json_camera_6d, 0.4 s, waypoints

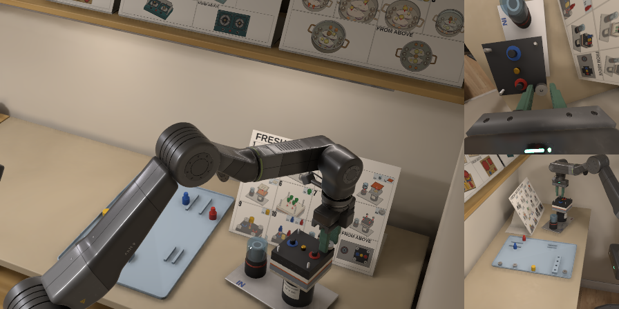R 233 212 1548, -4 83 55, 66 -39 64, 33. Base. Camera 1219, 4 -83 -56
{"arm": {"position": [0.233, 0.212, 1.548], "rotation": [-0.752, -0.391, 0.532, 0.658, -0.394, 0.641], "gripper": 0.033}, "base": [0.000, 0.000, 0.000]}

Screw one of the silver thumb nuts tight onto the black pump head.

{"arm": {"position": [0.232, 0.213, 1.547], "rotation": [-0.997, 0.005, -0.080, -0.069, -0.558, 0.827], "gripper": 0.000}, "base": [0.000, 0.000, 0.000]}
